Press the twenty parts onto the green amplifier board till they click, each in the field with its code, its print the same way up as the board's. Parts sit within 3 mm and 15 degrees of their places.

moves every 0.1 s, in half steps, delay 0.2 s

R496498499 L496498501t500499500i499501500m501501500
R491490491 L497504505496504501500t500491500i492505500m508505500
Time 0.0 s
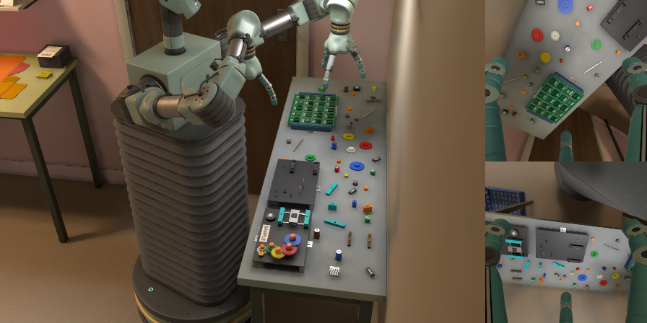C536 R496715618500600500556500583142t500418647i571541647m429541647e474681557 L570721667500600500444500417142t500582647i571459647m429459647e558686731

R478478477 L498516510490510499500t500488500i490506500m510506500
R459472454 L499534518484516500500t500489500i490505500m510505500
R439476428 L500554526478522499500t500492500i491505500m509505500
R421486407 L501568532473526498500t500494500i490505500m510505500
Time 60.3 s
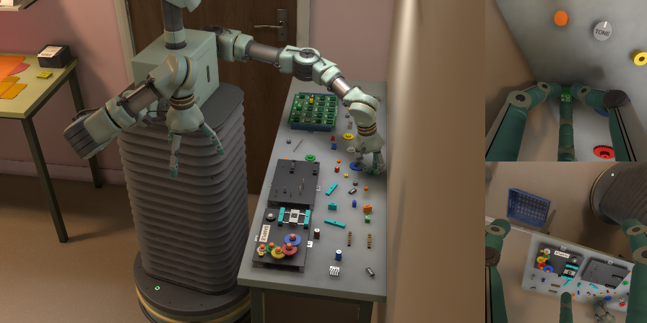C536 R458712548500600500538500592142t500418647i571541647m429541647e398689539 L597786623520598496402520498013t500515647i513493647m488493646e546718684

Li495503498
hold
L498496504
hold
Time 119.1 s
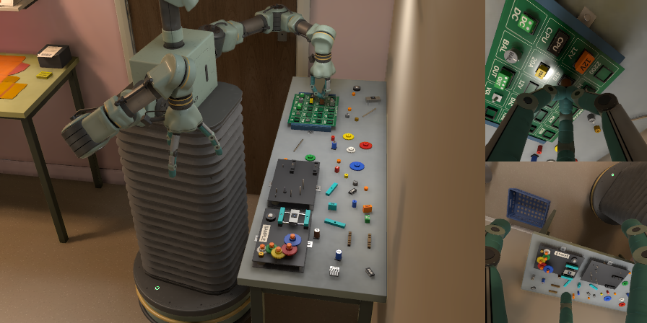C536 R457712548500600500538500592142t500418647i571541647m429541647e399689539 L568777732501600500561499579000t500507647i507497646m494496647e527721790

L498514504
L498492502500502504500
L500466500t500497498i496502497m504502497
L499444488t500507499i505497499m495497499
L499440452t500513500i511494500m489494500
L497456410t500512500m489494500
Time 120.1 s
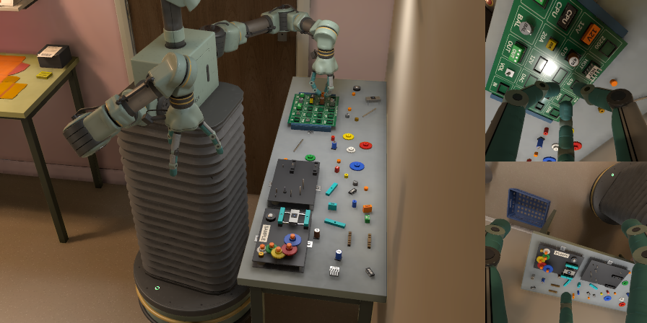C536 R458712548500600500538500592142t500418647i571541647m429541647e398689539 L568768718500600500562500578023t500520647i517490647m483490646e538719777

L503500354
L503500354
L503504356
L505506360
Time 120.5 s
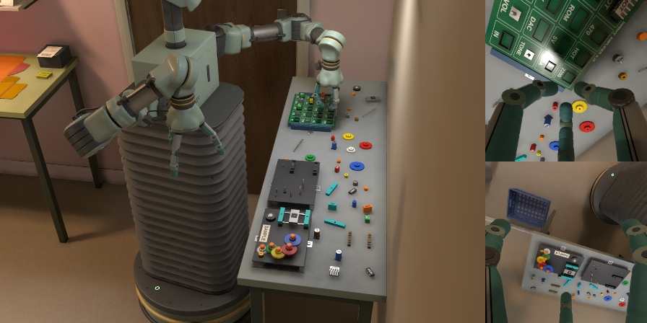C536 R458712548500600500538500592142t500418647i571541647m429541647e398689539 L569768696499600500562500578025t500520647i518490647m482490646e547721762

L504508374
L503512392
L501522426
L500532460
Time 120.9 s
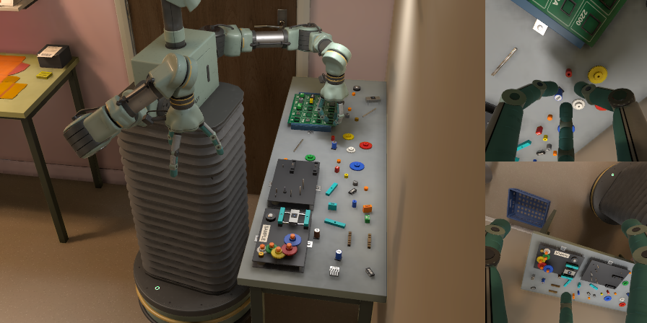C536 R458712548500600500538500592142t500418647i571541647m429541647e398689539 L570769673499600500562500578025t500520647i518490647m482490646e554722740

L499528486
hold
L498504502
hold
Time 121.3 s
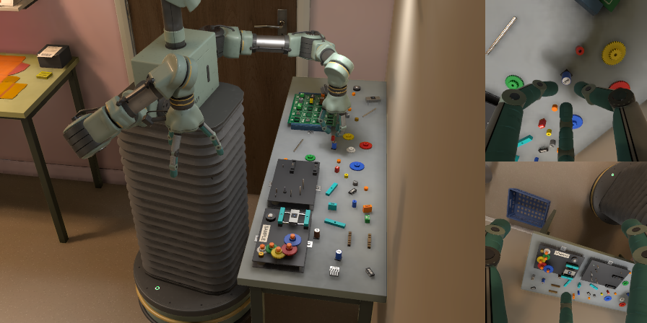C536 R458712548500600500538500592142t500418647i571541647m429541647e398689539 L571774663499600500562500578025t500520647i518490647m482490646e555724731

hold
L500510502
L500522504
L500532504
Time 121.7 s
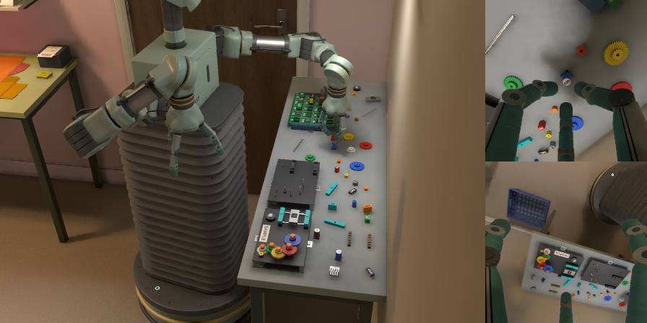C536 R458712548500600500538500592142t500418647i571541647m429541647e398689539 L570775663500600500562500578025t500520647i518490647m482490646e555725731

L500534504
L500536502
L498534502
L498530502
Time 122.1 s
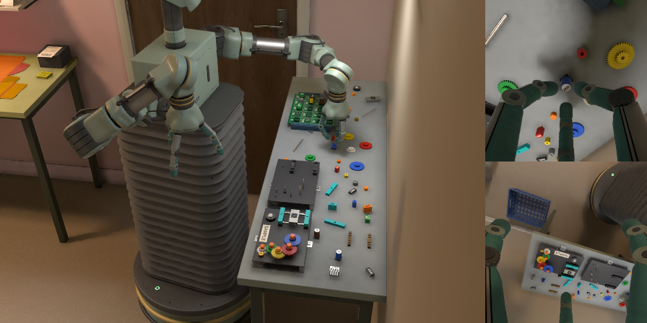C536 R458712548500600500538500592142t500418647i571541647m429541647e398689539 L571781663500600500562501578025t500520647i518490647m482490646e554729731

L498522502
L500512502
hold
hold
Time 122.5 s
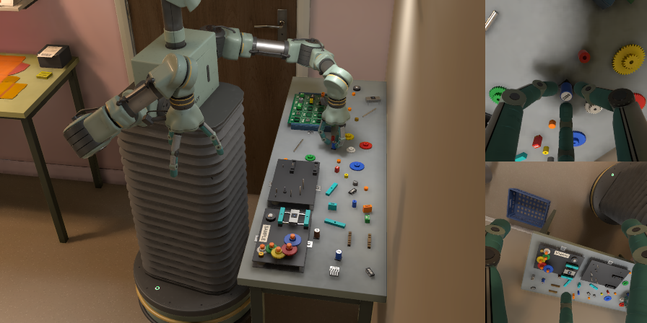C536 R458712548500600500538500592142t500418647i571541647m429541647e398689539 L571785663500600500562500578025t500520647i518490647m482490646e554731731

Lt500496500i496503500m503502500
Lt500495500i495503500m504502500
Lt500495500m504502500
Lt500495500i495503500m504502500
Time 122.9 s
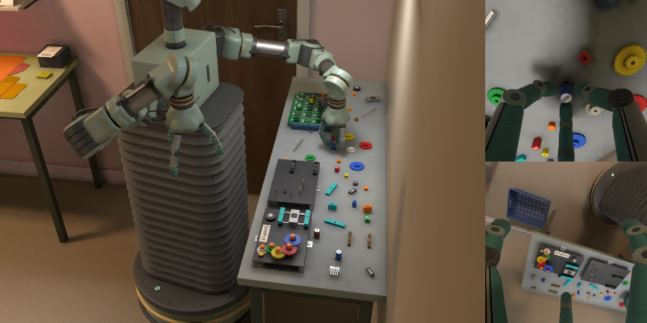C536 R458712548500600500538500592142t500418647i571541647m429541647e398689539 L571785663500600500562500578022t500519647i516491647m483490646e554732731

Lt500495500i495503500m504502500
L498498504t500499500i499501500m504503500
Lt500497498i495503497m504502498
Lt500494497i492505495m507504496
Lt500494497i493504496m505503496
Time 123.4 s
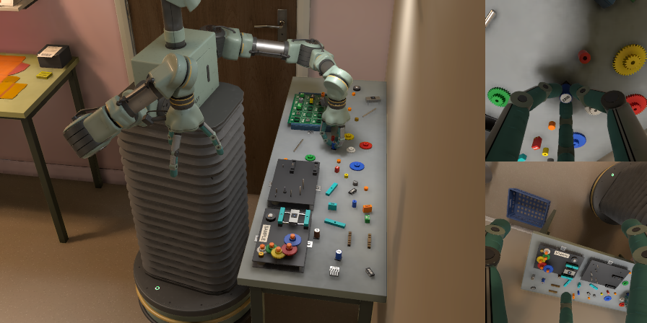C536 R458712548500600500538500592142t500418647i571541647m429541647e398689539 L571785663500600500562500578014t500515648i513493648m487492647e554732731

L500490502t500496498i495503497m504502497
L500480502
L498466502
L498460502
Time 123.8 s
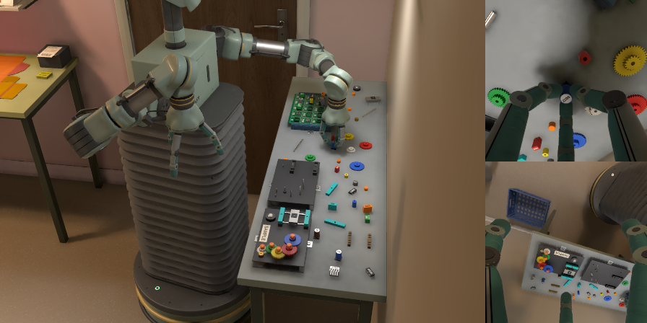C536 R458712548500600500538500592142t500418647i571541647m429541647e398689539 L571784663500600500562500578013t500514647i512493647m487492646e554731731

L498468502
hold
hold
Lt500496498i494503497m505503498
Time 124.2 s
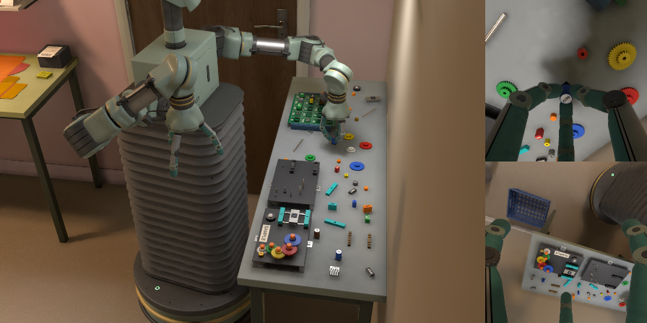C536 R458712548500600500538500592142t500418647i571541647m429541647e398689539 L571780663500600500562500578013t500514647i512493647m487492646e554728731

hold
hold
L499484510500514500500i494504497
L501474520500532498500
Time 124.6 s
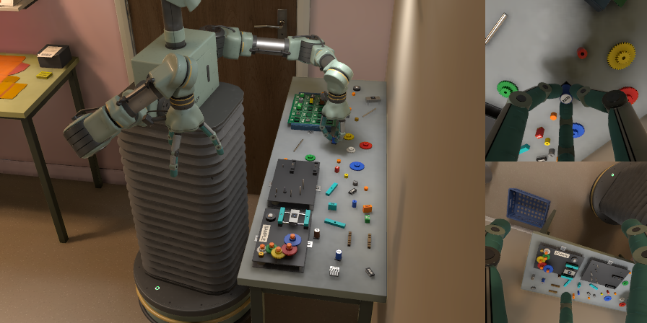C536 R458712548500600500538500592142t500418647i571541647m429541647e398689539 L571780663500600500562500578013t500514646i512493647m487492646e554728731

L503470542500554498500
L506476562500568500500
L509484581500580500500
L510486591500586500500
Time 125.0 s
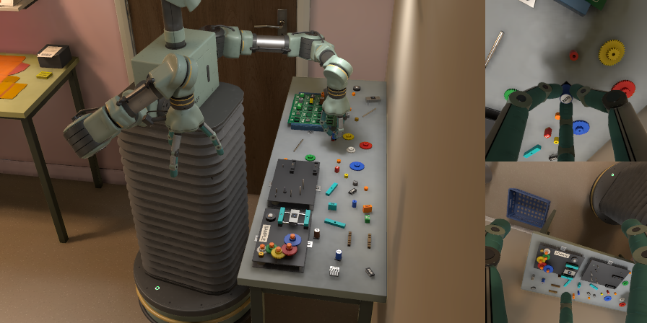C536 R458712548500600500538500592142t500418647i571541647m429541647e398689539 L571776666500600500576500565013t500514646i512493647m487492646e554725734

L510490595500592500500t500495498m506503497
L508490595500594500500
L508490595500594500500
L508490597500592500500i493505496
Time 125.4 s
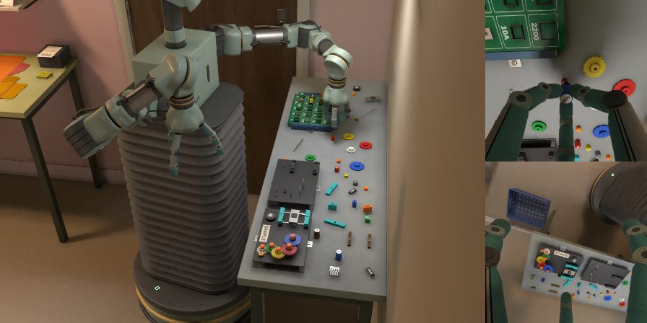C536 R458712548500600500538500592142t500418647i571541647m429541647e398689539 L573774680500600500598500522013t500514646i512493647m487492646e553720746

L510492597502592500500
L510492597502594500500
L510492595500594500500
L508492595500594500500
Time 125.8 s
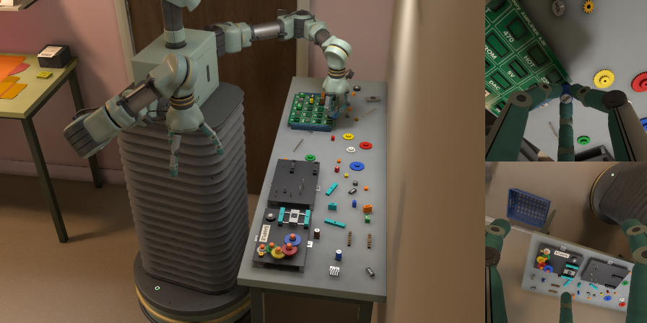C536 R458712548500600500538500592142t500418647i571541647m429541647e398689539 L575773696500600500595500470013t500514646i512493647m487492646e548715760

L510490595500594500500
L510490595500594500500
L510490595500594498500
L510492595500594498500
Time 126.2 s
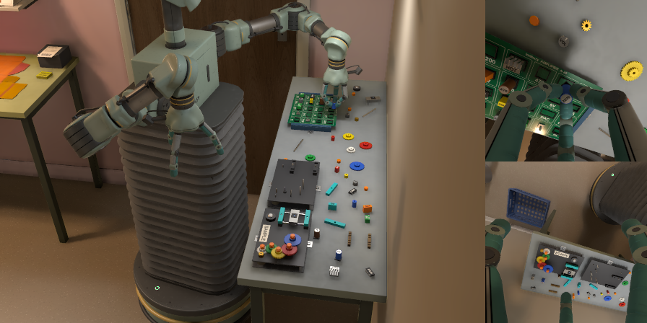C536 R458712548500600500538500592142t500418647i571541647m429541647e398689539 L576772711500600500567500426013t500514646i512493647m487492646e542711771

L508492597500594500500
L508494595500592500500
L509496589502588500500
L507502581502582498500
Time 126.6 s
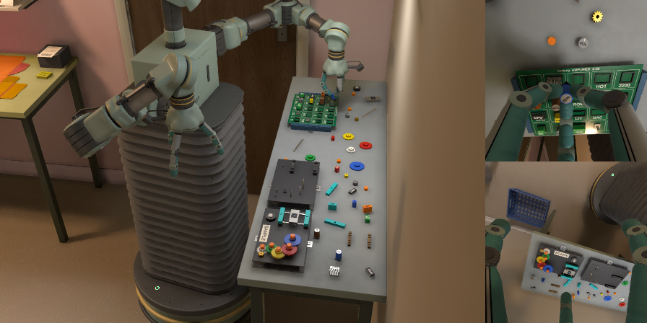C536 R458712548500600500538500592142t500418647i571541647m429541647e398689539 L578771727500600500520500402013t500514646i512493647m487492646e535709781

L506512560500572498500
L503524542500560500500
L501532522500544500500
L499534510502528500500
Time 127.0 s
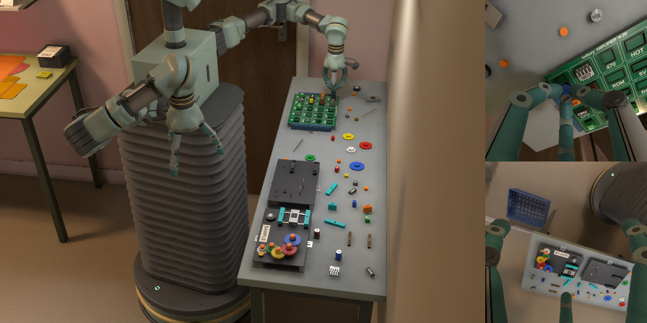C536 R458712548500600500538500592142t500418647i571541647m429541647e398689539 L580772739501600500475500403013t500514646i512493647m487492646e529708788

L498526502500516500500
hold
hold
hold
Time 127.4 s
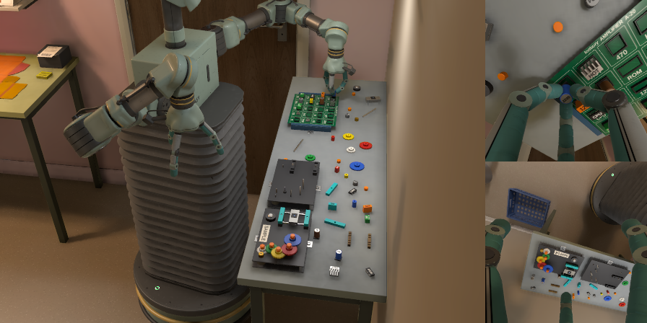C536 R458712548500600500538500592142t500418647i571541647m429541647e398689539 L580778741500600500460500409013t500514646i512493647m487492646e529710789

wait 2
L498502500502498500500
L498506500502498502500
L498508500
L498506500
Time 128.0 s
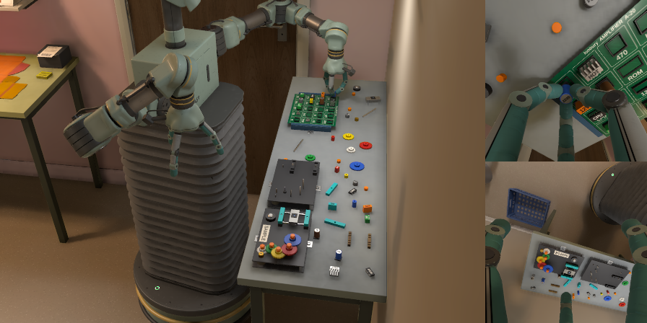C536 R458712548500600500538500592142t500418647i571541647m429541647e398689539 L580778741500600500459500409013t500514646i512493647m487492646e529710789

L498504500
L498502502
L498502502
hold
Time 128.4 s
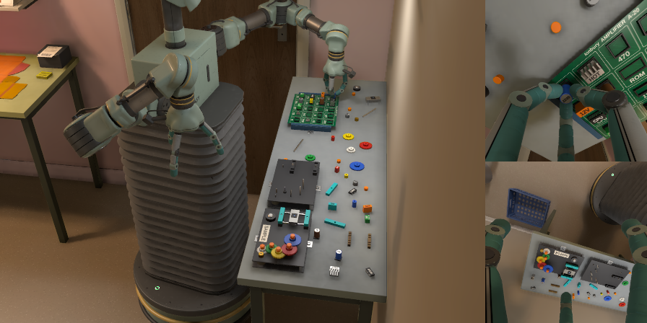C536 R458712548500600500538500592142t500418647i571541647m429541647e398689539 L580780741499600500460500408013t500514646i512493647m487492646e529711788

hold
hold
Lt500496498i495503498m505503498
Lt500499499i498501499m502501499
Lt500501500i501500500m499500500
